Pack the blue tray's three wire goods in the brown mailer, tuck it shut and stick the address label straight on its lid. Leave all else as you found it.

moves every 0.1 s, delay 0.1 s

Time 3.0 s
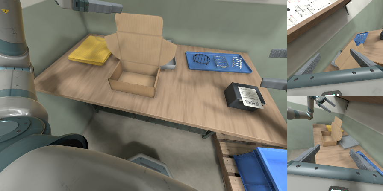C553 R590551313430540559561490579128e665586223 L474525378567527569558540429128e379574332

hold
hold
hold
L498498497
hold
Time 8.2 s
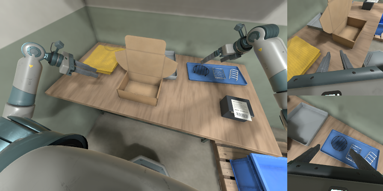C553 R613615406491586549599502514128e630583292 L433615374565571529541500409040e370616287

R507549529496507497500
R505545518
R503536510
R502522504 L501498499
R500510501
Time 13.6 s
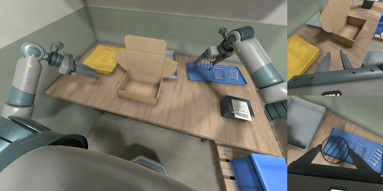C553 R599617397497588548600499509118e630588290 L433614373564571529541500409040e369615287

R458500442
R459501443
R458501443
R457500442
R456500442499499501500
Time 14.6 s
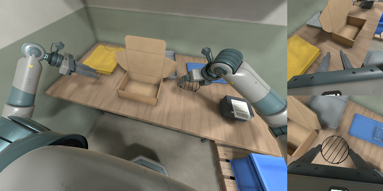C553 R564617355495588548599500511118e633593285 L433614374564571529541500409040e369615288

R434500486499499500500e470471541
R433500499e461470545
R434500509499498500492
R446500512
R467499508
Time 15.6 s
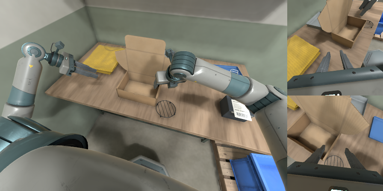C553 R531618354494588547599500513086e614583304 L433614374564571529541500409040e370615288

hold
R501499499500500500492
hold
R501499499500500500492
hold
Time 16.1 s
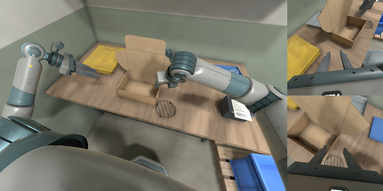C553 R531618354494588547599500513062e614583304 L433614374564571529541500409040e370615288

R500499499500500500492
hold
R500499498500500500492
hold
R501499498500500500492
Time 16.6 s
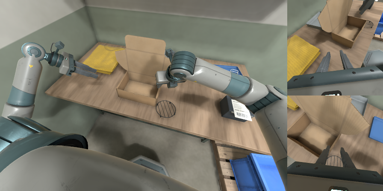C553 R531618354494588546599500513046e614583304 L433614374564571529541500409040e370615287

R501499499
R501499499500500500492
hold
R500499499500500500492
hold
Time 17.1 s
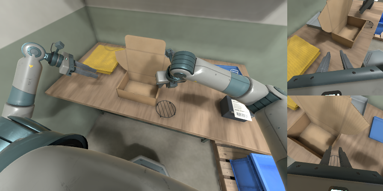C553 R531618354494589546599500513022e614583304 L433614374564571529541500409040e370615287

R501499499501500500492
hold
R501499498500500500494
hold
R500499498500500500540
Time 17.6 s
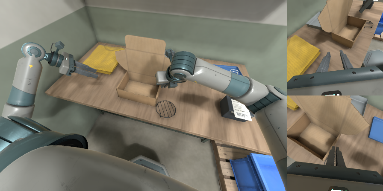C553 R531618354494588546599500513006e614583304 L433614374564571529541500409040e370615288

R502500494500498500540
R504501488500495500540
R507503478500490500540
R510503470500486501540
R512505462500483500540
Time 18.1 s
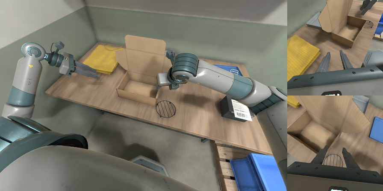C553 R533619350491588546598500520087e619584301 L433614373564571529541500409040e370615287

R513506458500481500540
R513509457500481500512
R513514459500482500500
R511522466500485500500
R507530475500489500500
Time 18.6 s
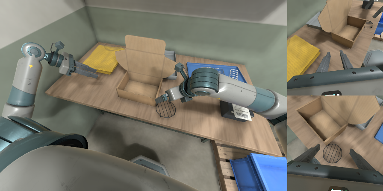C553 R538623333479588542589499546128e632588289 L433614374564571529541500409040e370615288

R504532486
R502529493
R501519497
R500510498
hold
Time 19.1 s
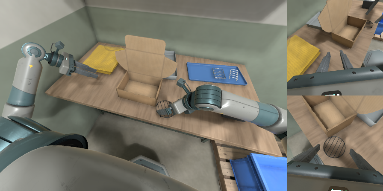C553 R539634329477588541586499550128e635595282 L433614374564571529541500409040e370615288

hold
hold
R500504501
R498509502
R496517505e497507499
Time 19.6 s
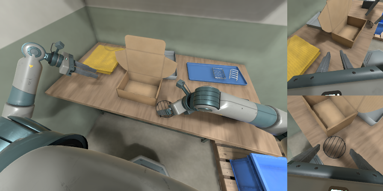C553 R539636330477588541586499550128e634596282 L433614374564571529541500409040e370615288

R495521506
R495523507
R495521507
R496517505
R498511504
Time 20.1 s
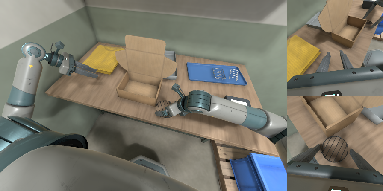C553 R537644333477588541586500550128e632600281 L433614374564571529541500409040e370615288

R499506502
hold
hold
hold
R500499499500499501460
R500499499500499500460
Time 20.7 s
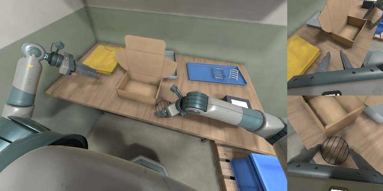C553 R536646333477588541586499550128e632601281 L433614374564571529541500409040e370615288

R501499499500500500460
R501499499500500500490
R501499499500500500490
R500499499500500500490
hold
hold
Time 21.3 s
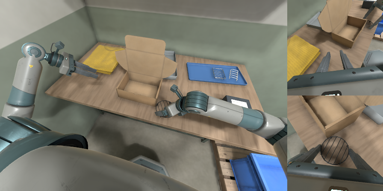C553 R536646334477588541586500551119e632601281 L433614374564571529541500409040e370615288

hold
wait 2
R502493498
R504487497
R506475497
R508465497
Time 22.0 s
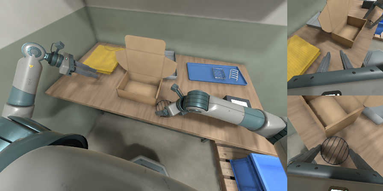C553 R537643333476588541586500551119e633600282 L433614374564571529541500409040e370615288

R507452498
R504444499e504463518
R497445505500502500500
R487452513500505500500
R474467525500508500500
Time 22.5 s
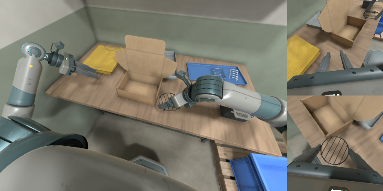C553 R536621336478588541588500548119e632587290 L433614374564571529541500409040e370615288

R463480534500511500500
R455491542500513500500
R451496545501514500500
R449498547501514500500
R449499547501514500500
